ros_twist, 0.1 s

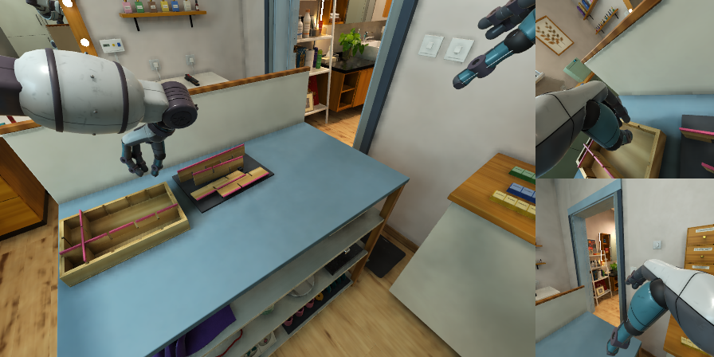R 679 -278 1328, 62 38 -69, 77 -48 42, 119, tips 21 -14 152, 30 130 154, 6 130 155. L 723 438 984, -11 13 -99, -4 -99 -13, 16, tips 21 -40 153, 30 -76 154, 6 -76 154. Base. Camera 222 11 1399, 77 10 -63, 13 -99 0

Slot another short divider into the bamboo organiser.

right_twist: {linear: {x: 0.000, y: 0.000, z: 0.000}, angular: {x: 0.00, y: 0.00, z: 0.00}}
right_gripper: {position: 0.119}
right_thumb: {thumb_x: 0.000, thumb_y: 0.000, thumb_z: 0.000}
right_index: {index_x: 0.000, index_y: 0.000, index_z: 0.000}
right_middle: {middle_x: 0.000, middle_y: 0.000, middle_z: 0.000}
left_twist: {linear: {x: 0.150, y: -0.165, z: -0.001}, angular: {x: 0.18, y: 0.62, z: -0.93}}
left_gripper: {position: 0.016}
left_thumb: {thumb_x: 0.000, thumb_y: 0.000, thumb_z: 0.000}
left_index: {index_x: 0.000, index_y: 0.000, index_z: 0.000}
left_middle: {middle_x: 0.000, middle_y: 0.000, middle_z: 0.000}
cmd_vel: {linear: {x: 0.000, y: 0.000}, angular: {z: 0.00}}
